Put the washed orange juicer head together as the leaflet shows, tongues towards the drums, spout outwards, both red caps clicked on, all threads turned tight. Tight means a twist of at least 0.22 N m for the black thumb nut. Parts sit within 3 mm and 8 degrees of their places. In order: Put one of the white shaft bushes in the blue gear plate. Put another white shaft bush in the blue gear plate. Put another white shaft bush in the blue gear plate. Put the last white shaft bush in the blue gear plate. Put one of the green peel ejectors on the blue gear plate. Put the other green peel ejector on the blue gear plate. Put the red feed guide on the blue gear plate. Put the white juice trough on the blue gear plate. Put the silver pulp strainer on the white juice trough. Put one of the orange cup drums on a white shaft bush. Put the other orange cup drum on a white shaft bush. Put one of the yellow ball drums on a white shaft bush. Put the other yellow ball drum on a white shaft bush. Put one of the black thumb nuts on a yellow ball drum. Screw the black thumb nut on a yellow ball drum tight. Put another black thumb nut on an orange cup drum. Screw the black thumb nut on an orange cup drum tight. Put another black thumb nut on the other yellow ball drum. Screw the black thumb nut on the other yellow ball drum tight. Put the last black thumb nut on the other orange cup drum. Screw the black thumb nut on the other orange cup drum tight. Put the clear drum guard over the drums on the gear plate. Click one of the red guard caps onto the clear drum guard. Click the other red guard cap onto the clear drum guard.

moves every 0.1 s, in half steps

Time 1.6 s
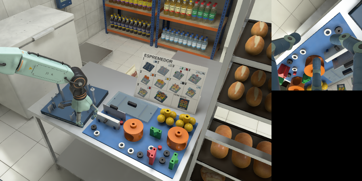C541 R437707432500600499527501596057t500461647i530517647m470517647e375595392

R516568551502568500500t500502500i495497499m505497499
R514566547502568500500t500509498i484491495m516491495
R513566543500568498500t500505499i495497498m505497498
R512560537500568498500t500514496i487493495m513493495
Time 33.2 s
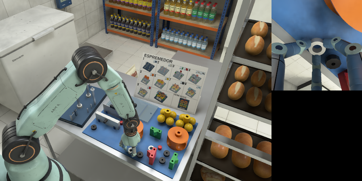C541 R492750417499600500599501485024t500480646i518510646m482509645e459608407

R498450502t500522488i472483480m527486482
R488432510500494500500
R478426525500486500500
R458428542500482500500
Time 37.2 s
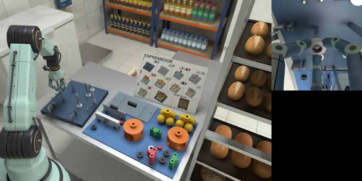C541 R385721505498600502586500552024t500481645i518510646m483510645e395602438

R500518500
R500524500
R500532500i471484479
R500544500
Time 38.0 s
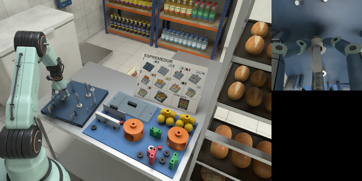C541 R385740505498600502586501552024t500481645i518510646m483510645e395611446

R500534500t501511496i482490490m514494494
R500518500t501509497i485491492m511496495
Rt501507497i487493493m509497496
Rt501505498i490494495m506498498
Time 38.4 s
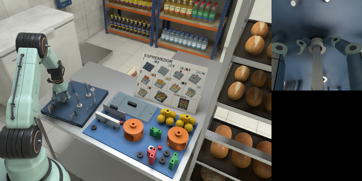C541 R385743505498600502586500552025t500480646i518510646m482511646e394614448

Rt501503499i492496496m504499499
Rt500502499i494497497m503500499
Rt500501499i498499499m501500499
Rt500499500i501500500m500500499
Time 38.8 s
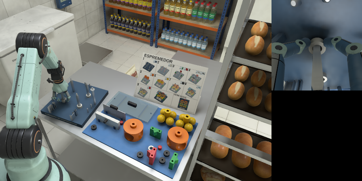C541 R385743505498600502586500552028t500479646i519511646m481511646e395614448

Rt500497500i502501500m498501500
Rt500495500i504502500m496502500
Rt500494500i505503500m495503500
Ri504502500
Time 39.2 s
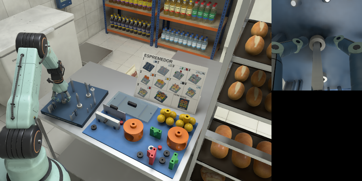C541 R385743505498600502586500552038t500473646i524513646m477513646e394614448

hold
R500496500
R500474500m499500500
R500448500t500496500i503502500m496502500
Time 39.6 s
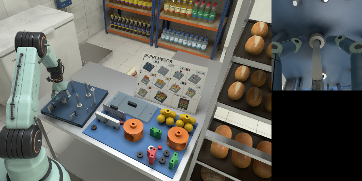C541 R385739505498600502586500552041t500471646i525514646m475514646e395612447

R498426500
R500408500
R507402495
R516402491
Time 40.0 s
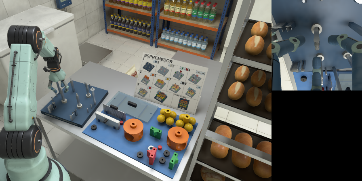C541 R385719504498600503586500552048t500468646i528516646m472516646e396602438

R537416476
R559434462498498500500
R577450452
R584468448
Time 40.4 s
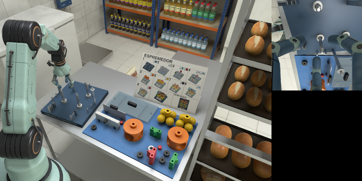C541 R399705496498600502585500552048t500468646i528516646m472516646e401592426

R588480446498500498500
R591488445
R591496443
R591502443
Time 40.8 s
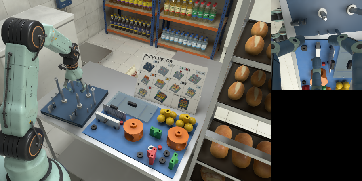C541 R419703483499600502585500553048t500468646i528516646m472516646e408586416

R591506443
R591510443
R593512443
R591514445498498498500
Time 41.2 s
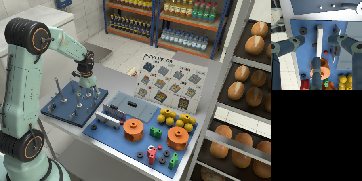C541 R439705470498600502585500553048t500468646i528516646m472516646e414584410

R591516443
R591518445
R591522445
R589524444
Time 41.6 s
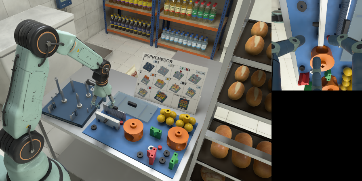C541 R459710458498600502585500553048t500468646i528516646m472516646e421585408

R589526444
R591526445498500498500
R588528446
R588530446
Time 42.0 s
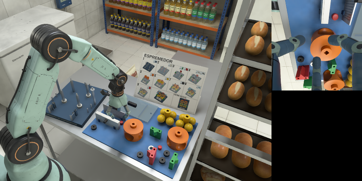C541 R479716446499600502585500553048t500468646i528516646m472516646e431589408

R586532446
R586536446
R586538448498500498500
R586540446
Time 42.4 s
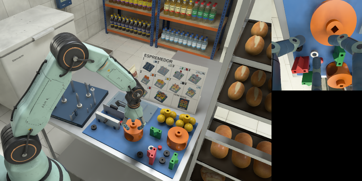C541 R498723434499600501585500553048t500468646i528516646m472516646e444596407

R584544449
R580548451498498498500
R571550455
R559550463
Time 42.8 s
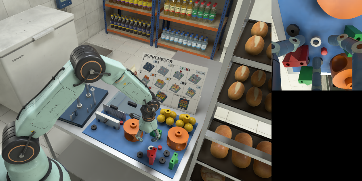C541 R515734423499600501584501554048t500468646i528516646m472516646e458606404

R543548475
R523540486
R509522495
hold
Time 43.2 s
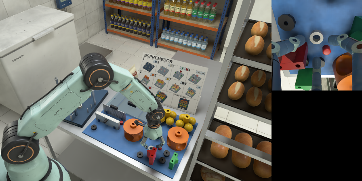C541 R519741421499600500584500554048t500468646i528516646m472516646e465613404

hold
hold
R500524500
R500546500t500504500i497499500m503498500
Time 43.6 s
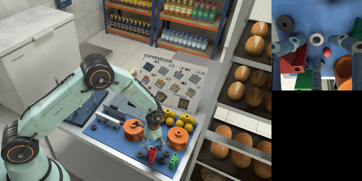C541 R519744420499600500584500554048t500468646i528516646m472516646e465614404

R500548502
R500538500t500501500i500500501m500500501
R500520500t500506498i492496498m507496498
Rt500501500i499500500m500501500
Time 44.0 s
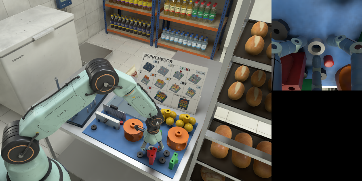C541 R519751421500600500584500554038t500473646i523514646m476513645e468619405

Rt500506499i493496498m507496498
Rt500502501i498499501m502499501
Rt500503501i498498501
Rt500503501i498499501m501499501
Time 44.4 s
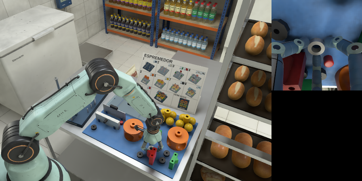C541 R519751421500600500584500554032t500476647i520512646m479512646e468619405

Rt500504500i497498500m503498500
Rt500503500m503498500
Rt500505498i494496497m506497498
Rt500513494i483490491m516491492
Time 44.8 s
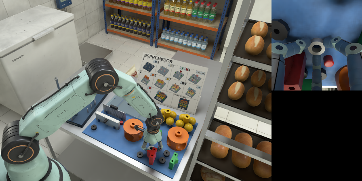C541 R519751421500600500584500554027t500479646i518511646m481511646e468619405

Rt500520489i476486485m524486485
Rt500518491i479488487m521487487
Rt500514494i484489491m517490491
Rt500511495i487491493m513491493
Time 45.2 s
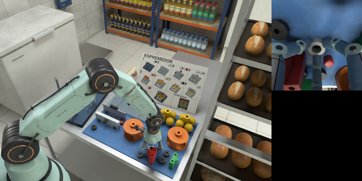C541 R519751421500600500584500554025t500480646i517510645m482511645e468619405

hold
hold
R498474502t500515493i483489491m517490491
R493446507t500516493i482488490m518489490
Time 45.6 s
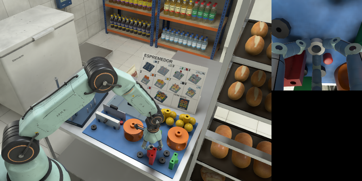C541 R519747421500600501584500554025t500480646i517510645m482511645e467618405

R479426519t500516492
R462420532
R448424544t500517491i481487488m520488488
R438432554t500520490i478486486m523486486
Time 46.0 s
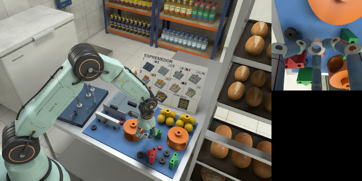C541 R510730429500600501584500554024t500480646i517510645m482511645e457605406

R433444558t500522488i476484483m525485483
R430450563500502502500t500523488i475483482m526484482
R426456566
R426462566m525484483
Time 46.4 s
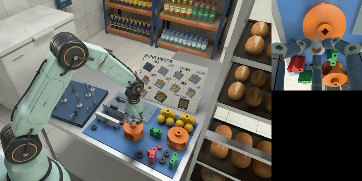C541 R494720443500600500585500553024t500480646i517510645m482511645e444596409

R423464568t500520489i477485485m522485485
R421468568t500522489i476484484m524484485
R423472568t500519490i479486486m521486487
R421474570t500522488i476484483m524485484
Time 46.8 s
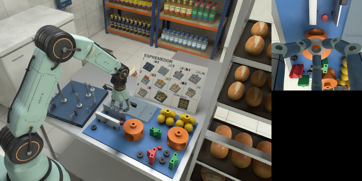C541 R477713458500600500585500553024t500480646i517510645m482510645e433592412

R421476570t500523488i475483483m525484483
R421480568
R421482570t500520489i478485485m523485485
R419482571t500522488i477484484m524484484
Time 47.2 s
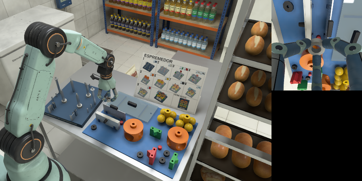C541 R459708473500600500585500553024t500480646i516510645m482510645e424590416

R419484571t500523488i475483483m525484483
R419486571
R421488570
R423490568500502500500
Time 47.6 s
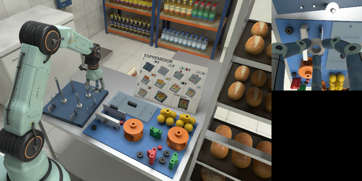C541 R442705488500600500585500553024t500480646i516510645m482510645e418592421

R421494570
R418494573t500521489i478484485m522485485
R419496571t500517491i482486489m518487489
R419498571502500502500t500516492i484487490m517488490
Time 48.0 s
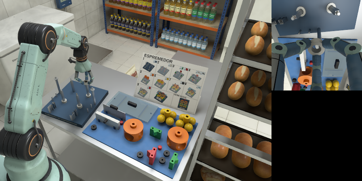C541 R423704504501600499585500553024t500480646i517510645m482510645e412596430

R419502571t500519491i481486488m520486488
R421506570t500518491i482487489m518487489
R419510571t500520490i479485487m521486487
R421516570t500518491i482487489m518487489
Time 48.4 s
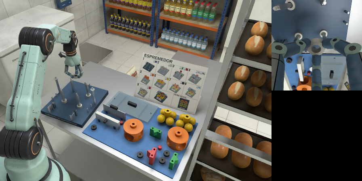C541 R406706520500600499585500553024t500479646i517509645m482510645e404605440

R428524563t500520490i480485487m521486487
R440530553t500523488i477484484m524484484
R464534534502502500500t500524487i476483483m525484483
R483534515
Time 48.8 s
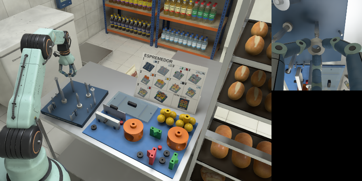C541 R395712530500600499586500552024t500480646i517509645m482510645e398616449

R493522505t500521489i479484486m522485486
Rt500517492i484487490m516488491
hold
hold
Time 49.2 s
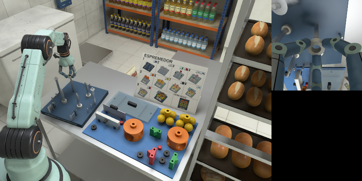C541 R394714530500600500586500552025t500479646i517509645m482510645e398618450

R502508500499500504500
R504514501499500506500
R502516500
R500516498
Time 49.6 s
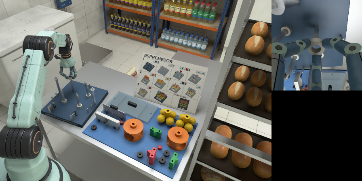C541 R395717530497600499586503552025t500479646i517509645m482510645e399619451

R500518498
R500520500
R500520500
R500520500
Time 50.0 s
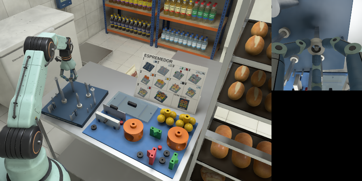C541 R395721530497600499586503552025t500479646i517509645m482510645e399621452

R500524500
R500532500
R502546500
R502556502
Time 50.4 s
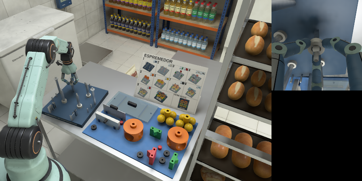C541 R395730530497600499586503552025t500479646i517509645m482510645e399624454

R500562500
R500558500t500515493i487488492m514488492
R500548500t500513494i490490494m511490494
R500536500t500511496i493492496m508492496
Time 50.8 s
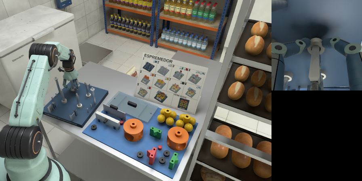C541 R395742530497600499586503552025t500479646i517509645m481509645e399631457

R500518500t500510496i494493497m507494497
R500506500t500509496i495494497m506494497
Rt500508497i497495498m504495498
Rt500507497i498496498m503496498
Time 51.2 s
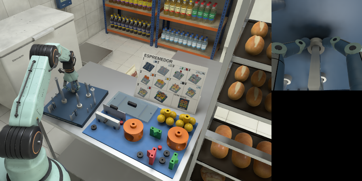C541 R395743530497600499586502552026t500478646i518509646m481510646e399633458

Rt500505498i498497499m502497499
Rt500502499i499499499m501499499
Rt500499500i501500500m499500500
Rt500497500i502501500m498501500
Rt500495500i504502500m496502500
Rt500495500i505503500m495503500
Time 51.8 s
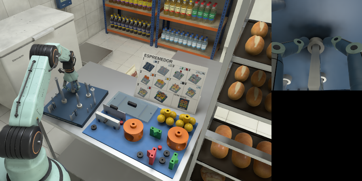C541 R395743530497600499586502552032t500475647i520511646m479511646e399633458

Ri504503501m497503501
hold
R500496500
R500474500i501501500
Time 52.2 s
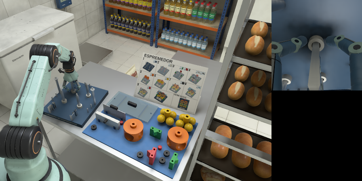C541 R395743530497600499586502552040t500471647i524513647m475514647e399632458

R500450500t500496500i505503500m496502500
R500426500
R500410498500498500500m497502500
R505400497500488500500
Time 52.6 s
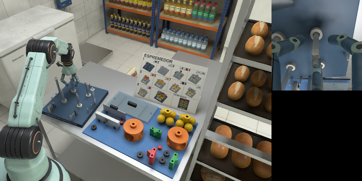C541 R395728530497600500585502552049t500468647i528516647m472516647e399623453

R514402490500478500500
R534416477498470500500
R555432463498466500500
R571448451500466500500
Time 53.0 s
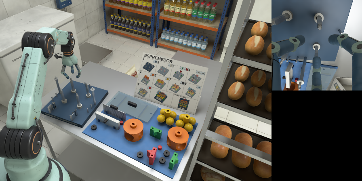C541 R402709525498600500572502569050t500467647i529516647m472516647e402611446

R581464445500468500500
R585476442498470498500
R587486440498474498500
R589494440498476500500
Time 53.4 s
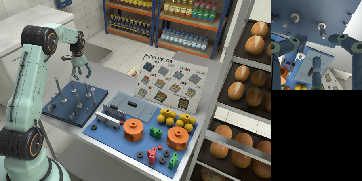C541 R420703512498600500555501584050t500467647i529516647m472516647e410601436

R589498440498476500500
R589502442498478498500
R587504442500478498500
R587506440500480500500
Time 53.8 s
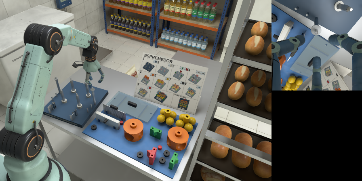C541 R440703499498600500539501592050t500467647i529516647m472516647e417597428

R587510440498480500500
R587512442498480498500
R587514442500480498500
R585516442500480498500
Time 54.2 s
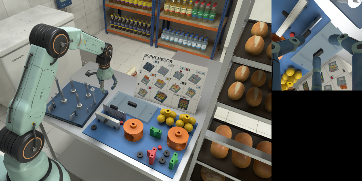C541 R459706486498600499524501597050t500467647i529516647m472516647e425595423

R585518442498480498500
R587522440498480500500
R585522444500482500500
R587522442500480498500
